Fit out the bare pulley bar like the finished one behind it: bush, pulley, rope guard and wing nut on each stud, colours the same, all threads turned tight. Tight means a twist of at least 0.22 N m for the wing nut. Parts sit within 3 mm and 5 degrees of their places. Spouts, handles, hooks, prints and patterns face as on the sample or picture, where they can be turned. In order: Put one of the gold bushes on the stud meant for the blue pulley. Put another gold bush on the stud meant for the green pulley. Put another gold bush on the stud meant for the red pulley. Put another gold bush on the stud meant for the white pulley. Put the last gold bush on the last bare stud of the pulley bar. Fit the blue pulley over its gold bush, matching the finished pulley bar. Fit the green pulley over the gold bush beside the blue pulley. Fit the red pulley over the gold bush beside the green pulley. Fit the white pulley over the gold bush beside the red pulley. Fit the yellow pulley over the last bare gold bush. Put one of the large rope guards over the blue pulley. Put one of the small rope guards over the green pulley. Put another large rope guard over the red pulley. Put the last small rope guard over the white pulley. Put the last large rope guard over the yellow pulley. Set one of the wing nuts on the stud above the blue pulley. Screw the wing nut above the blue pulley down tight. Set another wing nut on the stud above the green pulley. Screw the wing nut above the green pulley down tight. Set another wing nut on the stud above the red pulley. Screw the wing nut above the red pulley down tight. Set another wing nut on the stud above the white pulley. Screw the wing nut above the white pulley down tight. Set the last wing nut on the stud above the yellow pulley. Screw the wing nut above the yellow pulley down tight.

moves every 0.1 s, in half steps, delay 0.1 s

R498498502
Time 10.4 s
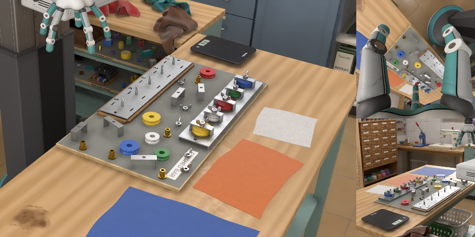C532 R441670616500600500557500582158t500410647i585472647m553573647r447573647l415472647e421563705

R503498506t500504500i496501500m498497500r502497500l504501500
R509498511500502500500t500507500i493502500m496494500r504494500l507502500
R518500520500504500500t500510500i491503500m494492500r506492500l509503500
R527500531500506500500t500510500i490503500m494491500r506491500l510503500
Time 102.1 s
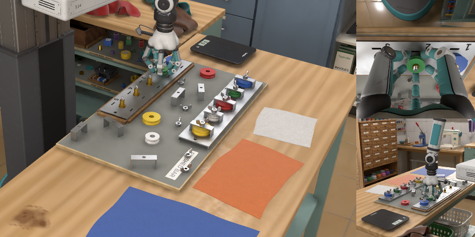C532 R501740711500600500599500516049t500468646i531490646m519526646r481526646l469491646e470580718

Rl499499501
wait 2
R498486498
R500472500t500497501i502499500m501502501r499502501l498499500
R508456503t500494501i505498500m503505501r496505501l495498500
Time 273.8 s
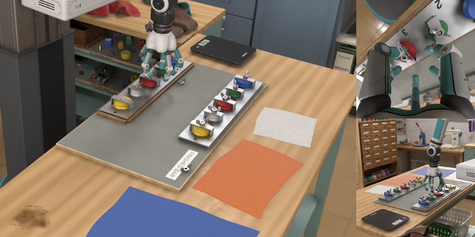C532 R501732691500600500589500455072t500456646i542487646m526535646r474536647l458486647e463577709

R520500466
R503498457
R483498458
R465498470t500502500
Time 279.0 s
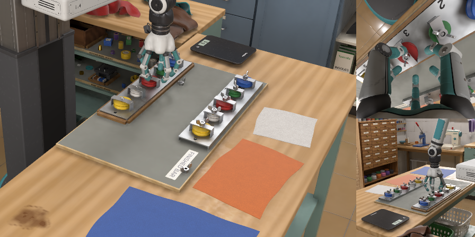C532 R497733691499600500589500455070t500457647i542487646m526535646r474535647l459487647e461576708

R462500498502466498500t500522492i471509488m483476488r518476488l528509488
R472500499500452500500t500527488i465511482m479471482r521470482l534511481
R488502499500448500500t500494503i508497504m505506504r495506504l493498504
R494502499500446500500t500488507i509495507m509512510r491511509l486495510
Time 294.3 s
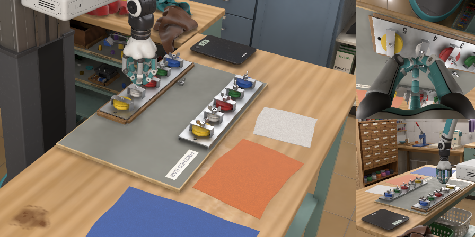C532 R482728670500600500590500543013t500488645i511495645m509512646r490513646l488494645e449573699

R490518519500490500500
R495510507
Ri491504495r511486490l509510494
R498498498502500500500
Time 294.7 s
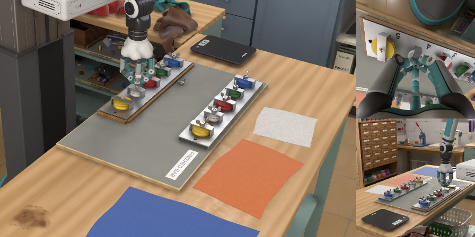C532 R480730672500600500588500547013t500488645i511495645m509512646r490513646l488494645e451574699

hold
R498498500500500500500
hold
hold
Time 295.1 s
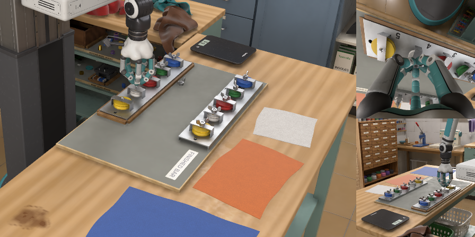C532 R481730672500600500588500547013t500488645i511495645m509512646r491513646l488494645e451574698

R496500498
R496502498
R496504498
R496506500
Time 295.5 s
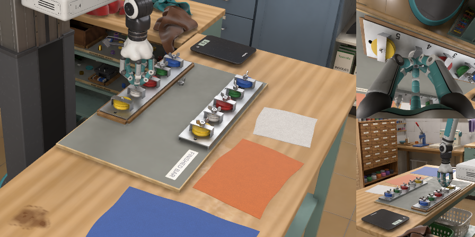C532 R480731672500600501588500547013t500488645i511495645m509512646r491513646l488494645e451574698

R496510500
R496510500
R498508500r510485489l509510493
hold
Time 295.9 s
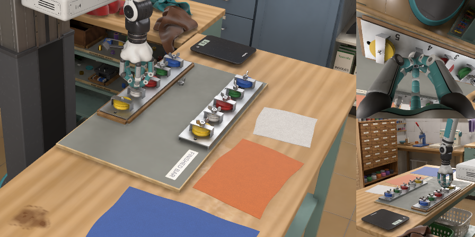C532 R480733672500600500588500547013t500488645i511495645m509512646r491513646l488494645e453576696

hold
hold
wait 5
R496498502500544500500t500509495i488505493m487486489r512481486l512512491
R496498504500588500500t500516490i479508485m481478480r518474477l521515483
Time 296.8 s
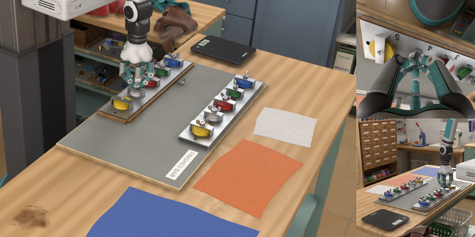C532 R480733672500600500593499536012t500488645i511495645m509512646r491513646l488495645e453576697

R498498504500604500500t500518487i476510481m479476476r519471473l524516479
R498498504500604500500t500517488i477510482m479477477
R498498502500606500500i478509483m479478478r518472475l524515480
R500498502500604500500i477509483m479477477r519471474
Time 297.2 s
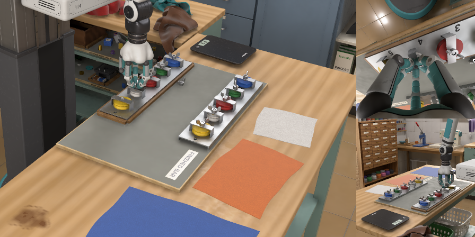C532 R480733672500600500592500461011t500490644i510496645m509511646r491514646l488496645e453575697

R500498502502604500500i477509482m478477476r518471473l525514479
R500498502502604500500
R500498502500588500500t500510494i485506490m486485487r512480486l516509489
R500498502500548500500t500502499i497501498m497497498r502496498l503502498
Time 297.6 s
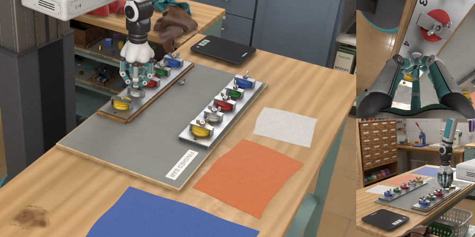C532 R481733673500600500544500410011t500490644i510496645m509511646r491514646l488495645e453576697

Rt500499500i501500500m500501500r500501500l499500500
R498498500500502500500
Rt500499499m500500499r500500499l499500499
Ri501500499m500500499
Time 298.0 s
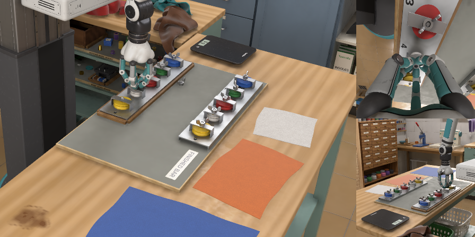C532 R481733673500600500537500407016t500487644i512495645m511513646r490516646l486494645e453576697

Rt500497499i504499499m502502499r498502499l496499499
Rt500491502i511497501m504506500r495506500l491498501
Rt500487502i517496501m507510500r492510500l485496501
Rt500485502i517496502m507511501r492510501l485496502
Rt500487501i512497501m506510501r493508501l489497501
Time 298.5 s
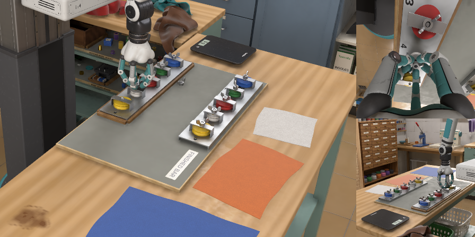C532 R481733673500600500538500407034t500477646i523492645m515519646r485522646l476492645e453576697

Rr497504501
hold
Rt500498500
R498498500500490500500t500497500i502499500m501502500r499501500l498499500
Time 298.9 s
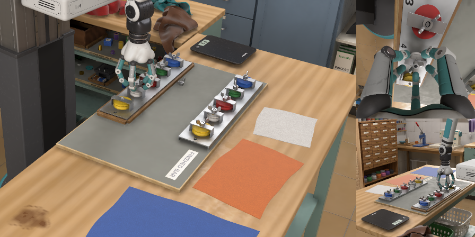C532 R481733673500600500538500407051t500467646i532490646m520527647r480528647l468490646e453576697

R500496498500464500500t500494500i505498500m503504499r497504499l494498500
R504494496500442500500t500491500i508497500m505507499r495507499l491497500
R507494493500434500500t500492500i508497500m505507500r495507500l492497500
R513494491500434500500r496505500
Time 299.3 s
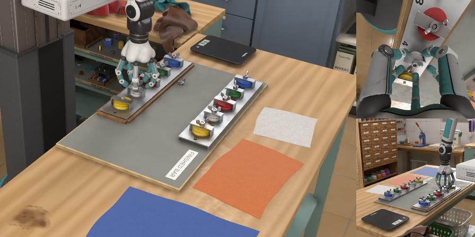C532 R482733672500600500563500422063t500460646i537488646m523532646r477532646l462488646e453576697

R517494488500438500500i503499500l497499500
R521494492500450500500
R529496507500472500500
R537498512
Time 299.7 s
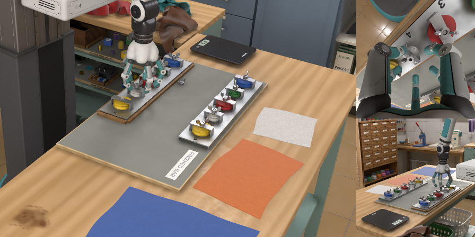C532 R486732670500600500589500454071t500456646i541486646m525535647r474535646l458486646e455576698

R541498504
R537498486
R525500469
R508500459
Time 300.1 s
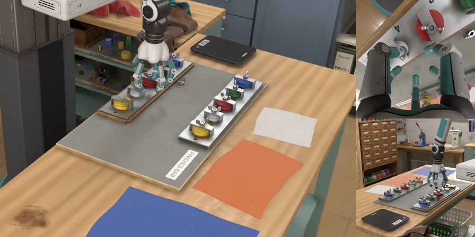C532 R495732670500600500589500455073t500455647i541486646m526535647r474536646l458486646e458578697

R488498459
R472498467
R458498482t500502500
R454500503
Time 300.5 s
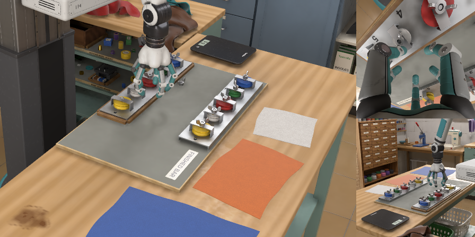C532 R492732662500600500589500454070t500458646i541486646m526535647r474536646l458486646e456579694

R460500524t500498501
R474500537t500496501
R495500543t500495501
R514500541t500495501
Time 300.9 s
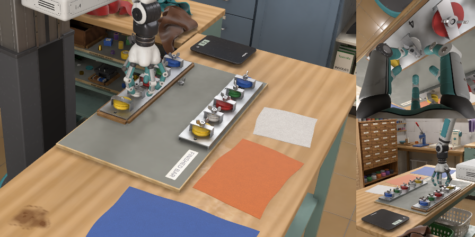C532 R486732667500600500589500455070t500459646i541486646m526535647r474536646l458486646e454577696

R531500529t500496500
R539500510t500498500
R539498486
R527498469t500502500
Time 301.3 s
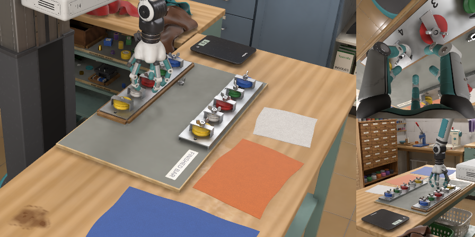C532 R493732671500600500589500455074t500452647i541486646m526535647r474536646l458486646e458578698

R510498459t500504499
R492498459t500505499
R472498463t500505499
R458500480
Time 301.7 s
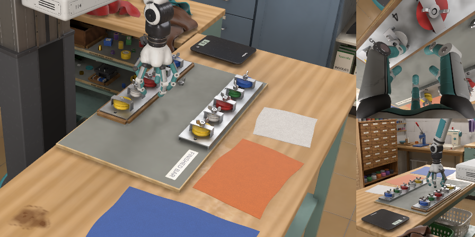C532 R494732664500600500589500454072t500455646i541486646m526535647r474536646l458486646e457579694

R452500501
R460500520t500498501
R474500537t500496501
R493500543
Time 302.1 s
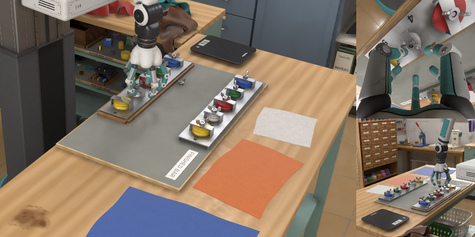C532 R486732665500600500589500455069t500460646i541486646m526535647r474536646l458486646e454577695

R512498541t500495501
R529498529t500496501
R539500510
R539500490
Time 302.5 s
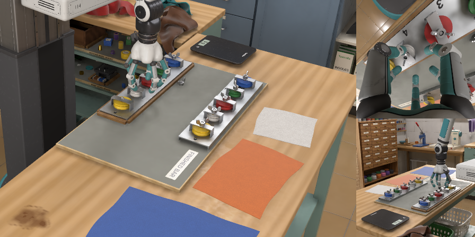C532 R490732672500600500589500455073t500453647i541486646m526535647r474536646l458486646e457577698

R529498471
R514498460t500503499
R493498456t500505499
R474498463t500505499
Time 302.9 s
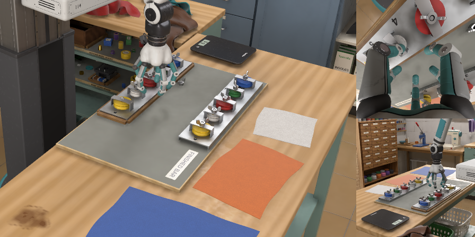C532 R496732666500600500589500454074t500453647i541486646m526535647r474536646l458486646e458580695

R457500478
R454500499
R460500520
R472500535t500497501
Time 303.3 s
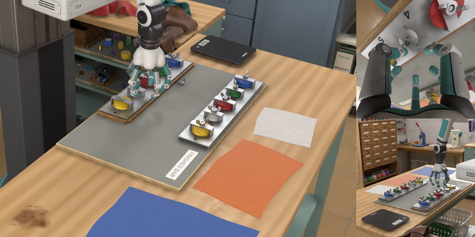C532 R488732663500600500589500454069t500460646i541486646m526535647r474536646l458486646e455578694

R491500543t500495501
R510500541
R529500529t500495501
R537500512
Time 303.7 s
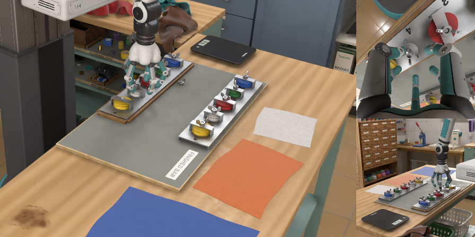C532 R488733671500600500589500455072t500455647i541486646m526535647r474536646l458486646e456577698

R539498492
R529498475t500502500
R514498460t500504499
R495498456t500506499
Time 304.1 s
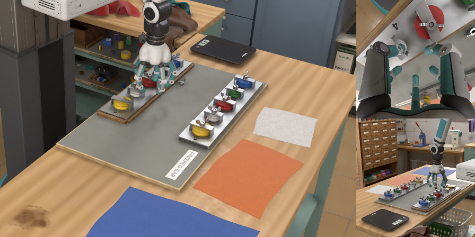C532 R495733668499600500589500455075t500451648i541486646m526535647r474536646l458486646e459579696

R476498462t500506499
R459500476
R451500497
R458500517t500498500
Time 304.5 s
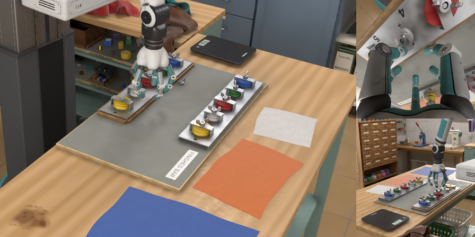C532 R491733662500600500589500454069t500460646i541486646m526535647r474536646l458486646e456579693

R472500535t500496501
R489500543t500495501
R510500541t500494501
R513498531t500499500i499501500m499499500r501498500l502501500
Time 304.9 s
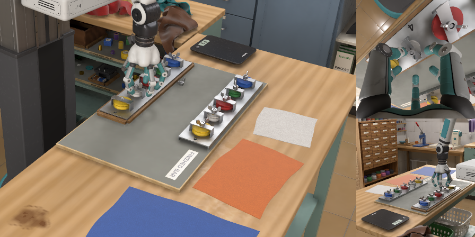C532 R486733669500600500589500455071t500457646i541486646m526535647r474536646l458486646e456577697

R490498517t500505499i496502499m497496499r503496499l504502499
R466500506t500513498i488504497m492489497r508489497l512504497
R460502500502494500500t500520494i476508491m485479491r515480491l524508491
R470502499500490500500t500527489i466511483m479471483r521471483l534511483
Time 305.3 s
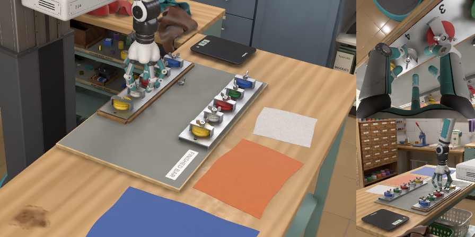C532 R484733672500600500589500455056t500463645i535489645m521529645r479529645l465489645e454576697

R484502498500490500500t500496502i506498503m503505503r497505503l495498503
R494502501500490500500t500490506i513496508m508511508r491511508l487496508
R494502501500490500500t500486507i520492511m512516510r486515510
R496500500500490500500i509496504r493507504
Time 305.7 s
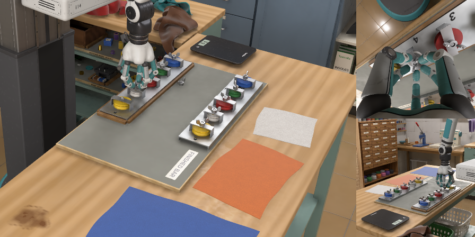C532 R481734672500600500593500463046t500467646i529491645m517524645r482525645l471491645e454576696

R498498500500490500500i502499501r499502501
R500498500500490500500r501500500
Ri498501499
hold
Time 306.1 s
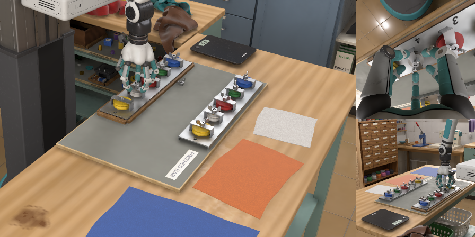C532 R481734672500600500595500469053t500466646i534489647m520528646r479529647l467490647e454576696

hold
hold
hold
R496500498
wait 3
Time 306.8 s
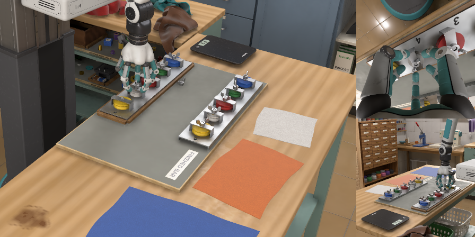C532 R481734672500600500595500469053t500466646i533490646m520528646r480529647l467490647e454576696

Rt500503500i498501500m499498500r502496499l503501499
Rt500506500i495502500m496495500r504494499l507502499
Rt500509500i492503500m494493500r506491500l510503500
Rt500510500i490503500m493491500r507491500l511503500
Rt500511500i489503500m493490500r507490500l511503500
Rt500511500i489503500m493490500r507490500l511504500
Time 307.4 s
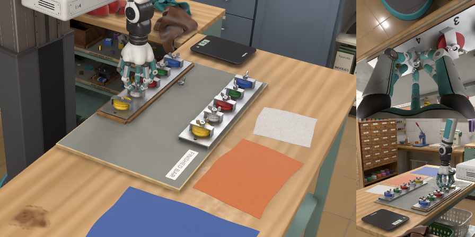C532 R481734672500600500595500469033t500476647i525492647m514520647r486520647l477492647e454576696

Rt500512500i501499499m493490500r500499499l511504500
Rt500501499i494501497m499498498r502496497l502501498
Rt500502496i488503493m496495494r505491493l506502494
Rt500504494i483505491m495493492r508487492l508502492
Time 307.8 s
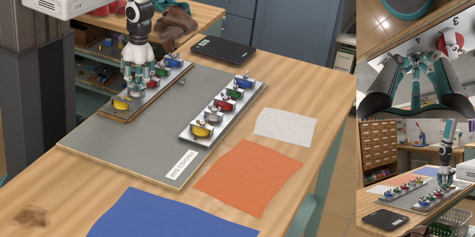C532 R481734672500600500595500469018t500484647i524493647m509513647r489517646l485495646e454576696

R496498500500510500500t500506495i482505491m494491493r508487492l510503493
R496496498500532500500t500506496i482504491m494492494l511504493
R496496500500554500500t500508496i490498496m492491493r504489494l513505492
R496496500500570500500i494497498r502489494
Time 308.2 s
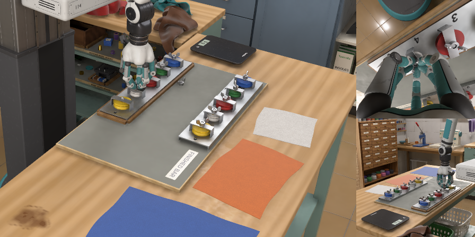C532 R481734672500600500589500455012t500485644i514498643m508510643r495513643l487496643e454576696

R496496500500578500500t500506496i497497499m493493494r500490495l510504493
R496498500500582498500t500502498i502496501m498498498r496494498l504502497
R496498500500582498500t500500499i505495503m501502501r494496500l498500501
R494500501500582500500t500500501r493495500
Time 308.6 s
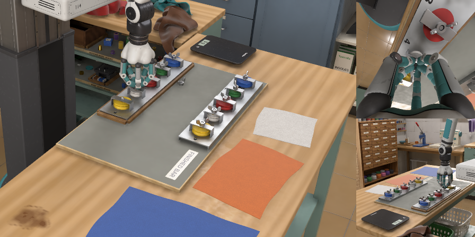C532 R481734672500600500551500414011t500486643i515496643m507508642r495514644l489497642e453576696

R494500501500582500500t500501500i504498502r494494499l499500501
R494500503502582500500t500501500i496502498m499501501r494493499l500500501
R494500503502582500500
R496500502500582500500
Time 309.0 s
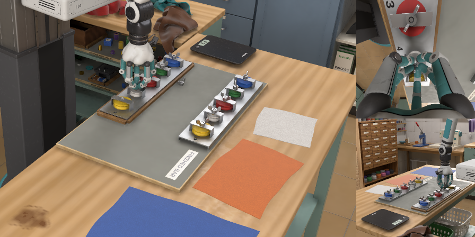C532 R481734671500600500495500400014t500485644i517494645m509510643r496515644l488498642e453576696

R496500502500584500500t500502499l500498501
R496500502500584500500
R496500502500574500500t501504498i498501499m497499498r492490498l502497500
R498500502500554500500i498502499m496498498r491489498
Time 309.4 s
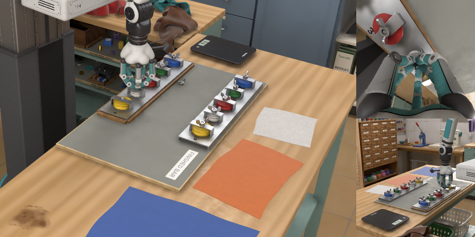C532 R481734672500600501441500419015t500484644i514495644m510510644r499517644l488498642e453576696

R498500500500538500500t500502500i499501500m497500499r494492499l500499501
R498498500500498500500
hold
hold
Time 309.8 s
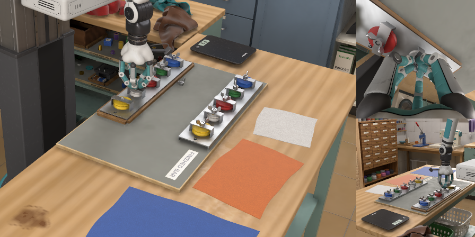C532 R481734672500600501432501427015t500484645i514495644m510509643r500517644l488497643e453576696

hold
hold
R500500502500488500500t500503499i498501499m497500499r498494499l501499500
R500500502500472500500t500502499i499501499m498501500r498495499l500499500
R500498502500464500500t500496501i504499501m501506502r494500501l494497502
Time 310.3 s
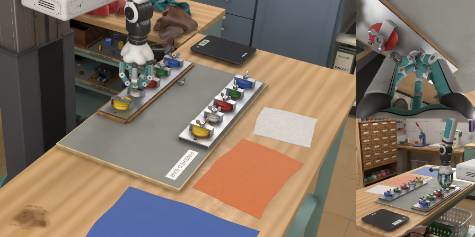C532 R481734672500600501437501422015t500485645i514495644m509509643r499517644l488497643e453576696

R498498502498466500500t500495502i505498503m502507503r494501502l493497504
R498498502498478500500t500491502i509497503m505509503r492505502l489496504
R496498502500492500500t500490501i510496502m506510502r489508502l488496502
Rt500489500i511496501m507510501r486511501l488496501
